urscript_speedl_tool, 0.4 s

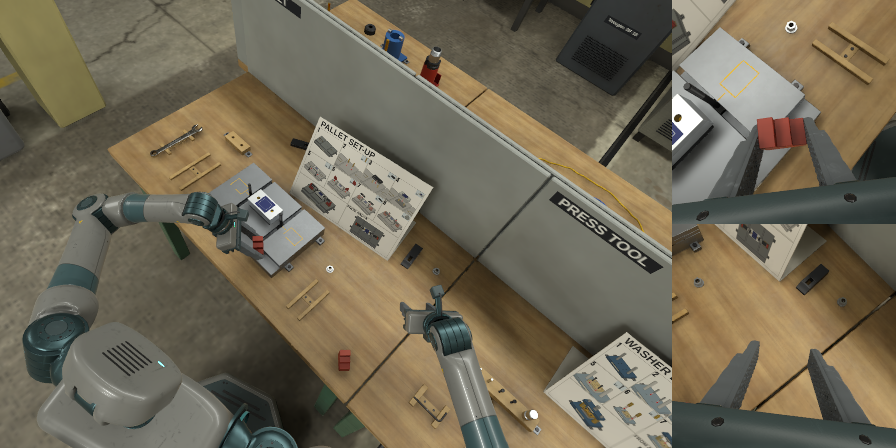R 325 1057 365, 0 85 53, 100 0 0, 60. L -118 1139 564, 50 87 4, 8 0 -100, 48. Base. Camera 1239, 9 86 50, 99 -10 0

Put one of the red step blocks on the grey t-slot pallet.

speedl(in_tool([0.000, 0.000, 0.000, 0.00, 0.00, 0.00]), a=5) # right
rq_move(136) # right
speedl(in_tool([-0.084, -0.230, -0.054, 0.26, -0.01, -0.45]), a=5) # left
rq_move(180) # left
set_base([0.000, 0.000, 0.000])
